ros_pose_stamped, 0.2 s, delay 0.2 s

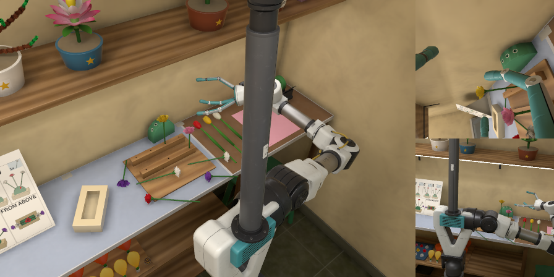R 635 -404 201, 71 65 -29, -53 22 -82, 105, tips 0 -85 199, 5 3 199, -74 43 199. Base. Camera -251 414 1152, 51 -50 -70, -66 -75 5
pose: {position: {x: 0.6351, y: -0.4042, z: 0.2011}, orientation: {x: -0.620, y: 0.509, z: -0.084, w: 0.591}}
gripper: {position: 0.1049}
thumb: {thumb_x: 0.0000, thumb_y: -0.0855, thumb_z: 0.1994}
index: {index_x: 0.0052, index_y: 0.0029, index_z: 0.1991}
middle: {middle_x: -0.0738, middle_y: 0.0425, middle_z: 0.1991}
base: {forward: 0.0000, left: 0.0000, turn_left: 0.000}

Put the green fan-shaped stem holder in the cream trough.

pose: {position: {x: 0.6551, y: -0.4146, z: 0.1796}, orientation: {x: -0.584, y: 0.637, z: 0.026, w: 0.503}}
thumb: {thumb_x: 0.0000, thumb_y: -0.0852, thumb_z: 0.1994}
index: {index_x: 0.0049, index_y: 0.0026, index_z: 0.1990}
middle: {middle_x: -0.0744, middle_y: 0.0426, middle_z: 0.1996}
base: {forward: 0.0001, left: 0.0001, turn_left: 0.000}
